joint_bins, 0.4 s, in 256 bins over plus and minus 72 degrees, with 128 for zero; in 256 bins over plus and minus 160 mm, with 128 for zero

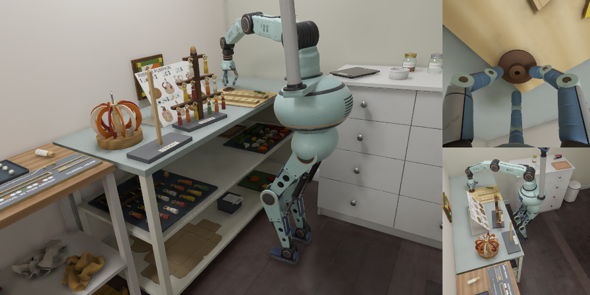R joints 30 70 40 3 59 -52, 602 -362 818, 7 -5 -100, 93 37 4, 46, tips 0 -31 147, 27 16 147, -27 16 146. Torso joints 288. Base. Camera -584 1380 1283, 54 -74 -40, -82 -57 -7

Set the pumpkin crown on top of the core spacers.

128 135 121 128 128 129 84 128 128 128 128 128 128 128 128 128 128 128 128 128
